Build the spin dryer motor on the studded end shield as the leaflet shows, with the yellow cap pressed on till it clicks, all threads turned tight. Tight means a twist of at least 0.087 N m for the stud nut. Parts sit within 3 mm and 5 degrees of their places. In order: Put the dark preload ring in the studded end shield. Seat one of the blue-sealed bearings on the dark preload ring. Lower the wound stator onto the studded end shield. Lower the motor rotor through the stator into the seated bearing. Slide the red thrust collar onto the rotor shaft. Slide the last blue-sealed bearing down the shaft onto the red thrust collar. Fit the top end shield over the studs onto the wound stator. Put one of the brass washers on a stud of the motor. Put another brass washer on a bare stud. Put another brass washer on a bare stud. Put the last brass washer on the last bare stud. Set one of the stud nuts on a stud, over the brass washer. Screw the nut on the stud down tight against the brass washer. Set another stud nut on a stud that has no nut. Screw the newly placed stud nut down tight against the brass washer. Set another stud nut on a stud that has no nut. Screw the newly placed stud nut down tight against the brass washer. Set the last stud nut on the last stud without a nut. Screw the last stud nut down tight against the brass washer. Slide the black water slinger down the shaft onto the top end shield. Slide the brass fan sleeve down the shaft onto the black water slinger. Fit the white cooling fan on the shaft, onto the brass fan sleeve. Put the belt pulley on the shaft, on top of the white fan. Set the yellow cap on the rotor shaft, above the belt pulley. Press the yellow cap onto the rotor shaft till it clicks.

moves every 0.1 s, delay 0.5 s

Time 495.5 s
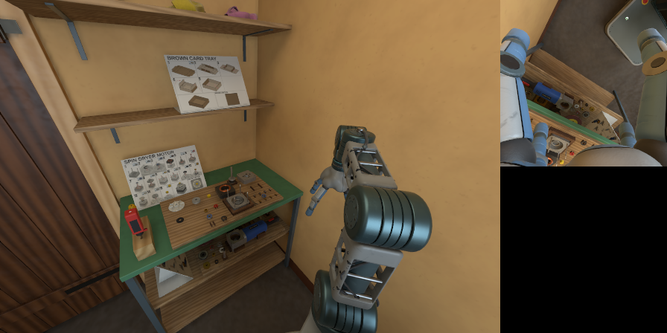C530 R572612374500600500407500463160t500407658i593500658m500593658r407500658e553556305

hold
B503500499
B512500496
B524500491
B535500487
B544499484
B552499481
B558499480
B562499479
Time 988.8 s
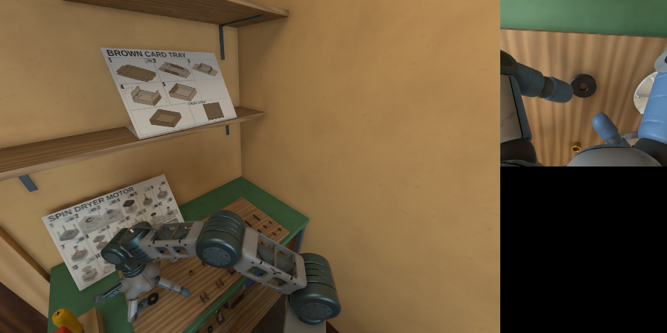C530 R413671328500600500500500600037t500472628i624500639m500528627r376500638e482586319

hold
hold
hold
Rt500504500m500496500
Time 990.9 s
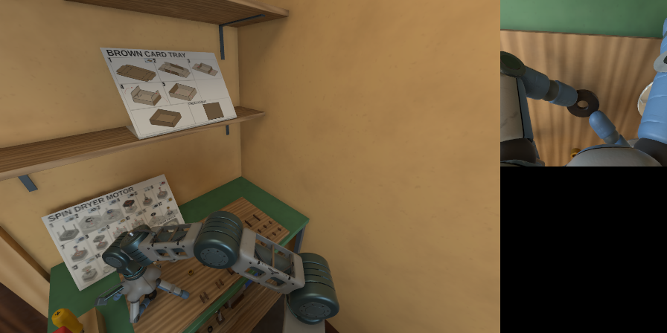C530 R413672328500600500500500600026t500478627i614500646m500523627r381500643e481587319

R541485527i494500503
R544491529
R545492529i498500501r504500503
R545492530i497500501r506500503e534492502
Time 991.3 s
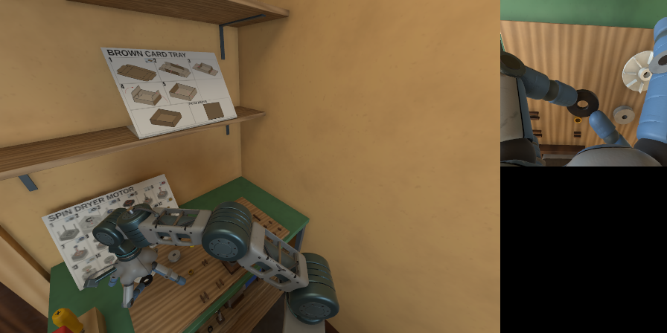C530 R417651330499600500500500600026t500478627i607500651m500523627r386500646e487579319

R545491530
R545491530i497500501r501500500
R544492530r504500502
R544492530r505500503
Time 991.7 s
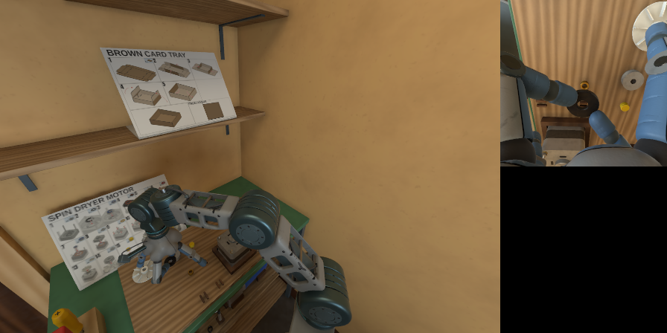C530 R432645340499600500500500600026t500478627i601500654m500523627r391500650e501572320

R544492529
R542492528
R538493525
R531494521
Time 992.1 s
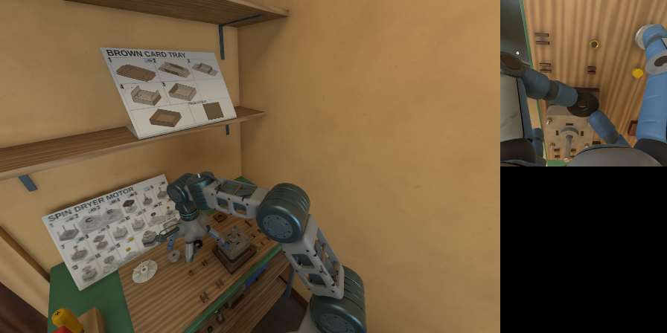C530 R454641354499600500500500600026t500478627i598500655m500523627r396500653e516568321

R523496515e509503501
R513498508
R505499503
hold
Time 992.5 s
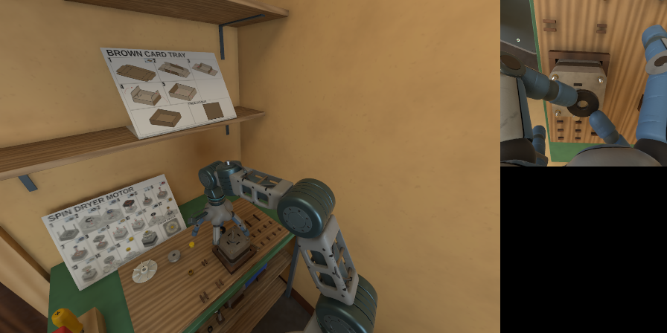C530 R473638367499600500500500600026t500478627i598500655m500523627r401500656e528565321

R499500500
hold
hold
R499501500
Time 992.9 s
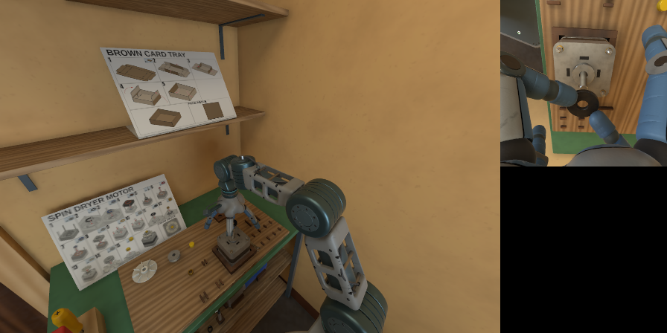C530 R481636372500600500500500600026t500478627i598500655m500523627r401500656e532565322

R499503500
R500505500
R500505499
R500505499
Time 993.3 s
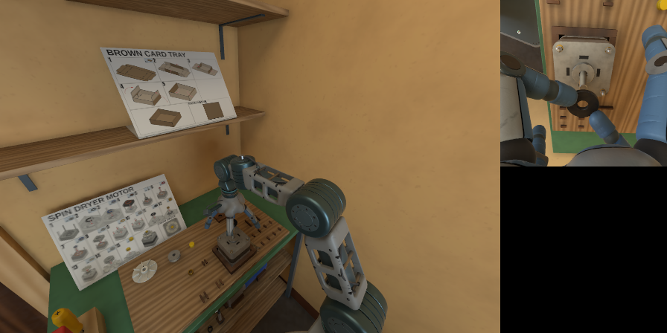C530 R481636372500600500500500600026t500478627i598500655m500523627r401500656e533565322

R500505499
R500506500
R500506500
R500506500
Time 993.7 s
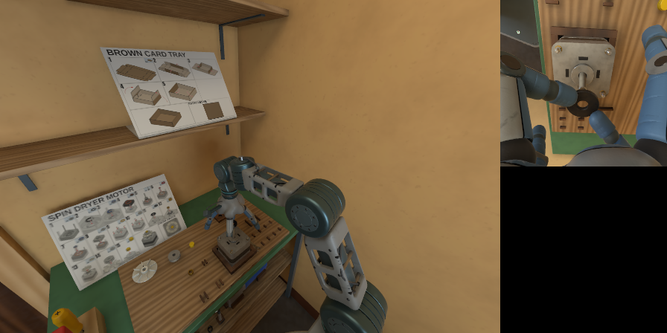C530 R481637372500600500500500600026t500478627i598500655m500523627r401500656e532565322

R500505500
R500505500
R500506500
R500506500
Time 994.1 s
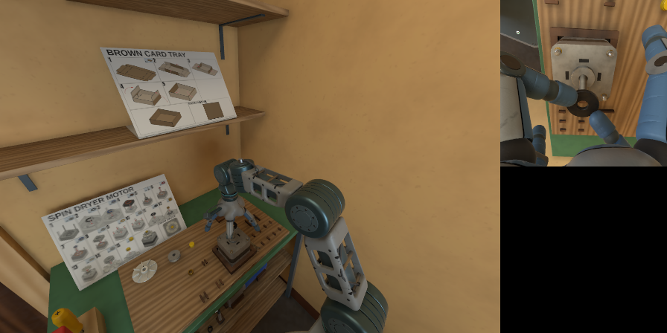C530 R481640372500600500500500600026t500478627i598500655m500523627r401500656e532565322

R500505500
R500505500
R500505500
R500504500
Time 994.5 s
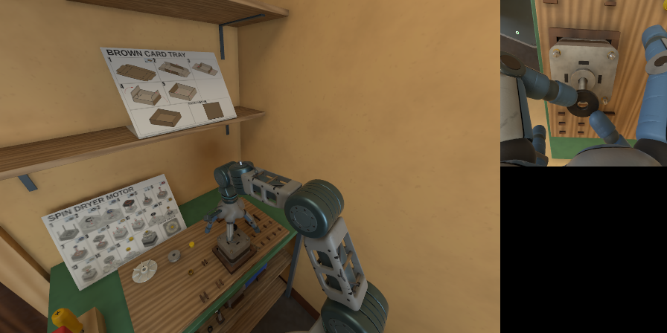C530 R481642372500600500500500600026t500478627i598500655m500523627r401500656e532566322

Rt500505497m500491493r499500499
hold
hold
R500507500r502500501
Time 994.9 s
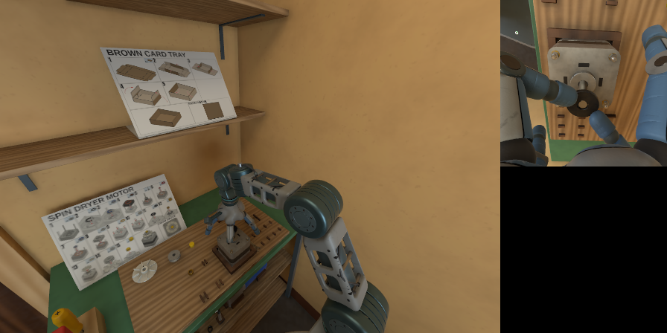C530 R481645372500600500500500600026t500478627i598500655m500523627r401500656e532566322

R500515500
R500519500
R500519500
R500516500
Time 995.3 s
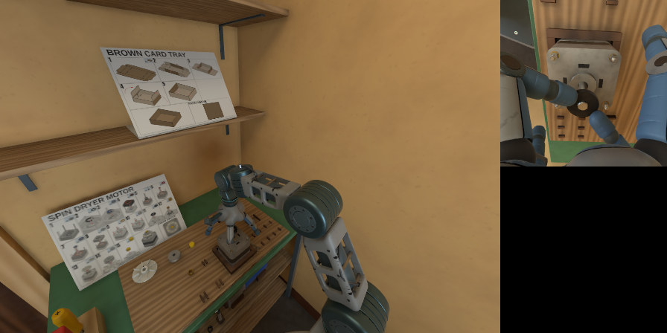C530 R481645372500600500500500600026t500478628i598500655m500523627r401500655e532566322

R500511500
R500506500
hold
hold
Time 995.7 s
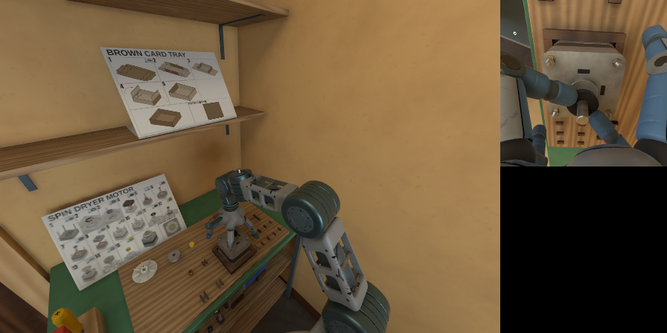C530 R481652372500600500500500600026t500477628i598500655m500522627r403500656e531567323

Rt500504497m500494495
Rt500501499m500498498
Rt500499500m500501500
R500498500t500496500m500503500
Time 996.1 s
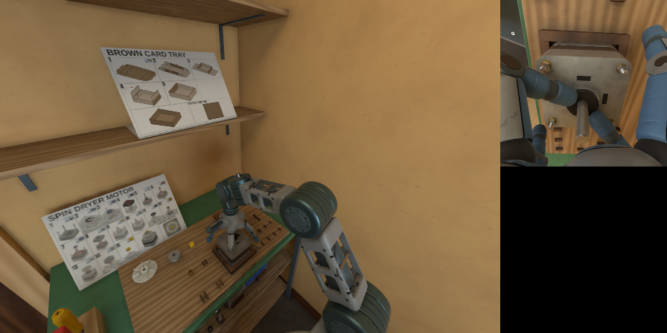C530 R481656372500600500500500600026t500477628i598500655m500522627r403500656e530568324

R500488500m500504500
R499476500t500496500i508500496r492500496
R496466498i514500492r485500491
R490463495t500499500i515500491r481500488
R476478486i517500489r483500488
R461497479i514500490r487500491e480505500
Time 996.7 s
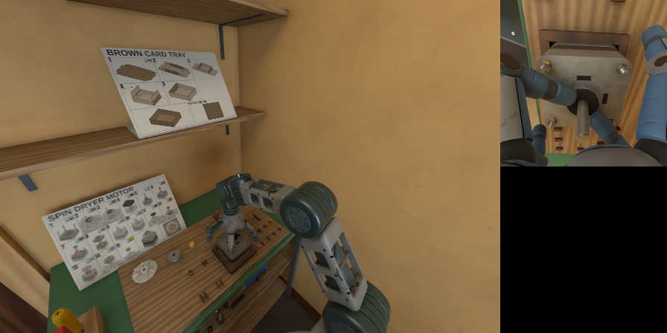C530 R481655372500600500500500600029t500475628i598500655m500524627r403500656e530568324

R454508475i511500492r491500493e474508501
R455511475e473509501
R455512475i503500497r497500497
R456515476
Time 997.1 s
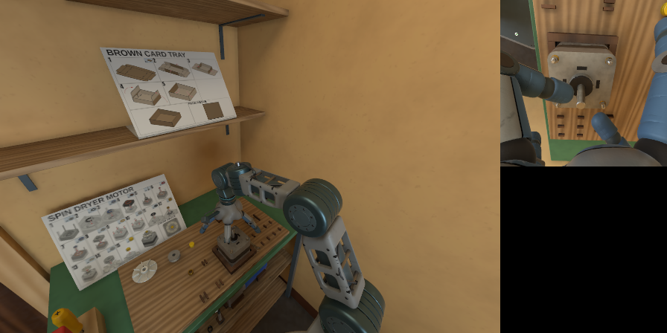C530 R478641370499600500500500600035t500473628i610500648m500527627r388500648e531565322

R461524479
R468533482
R478538488
R488540493
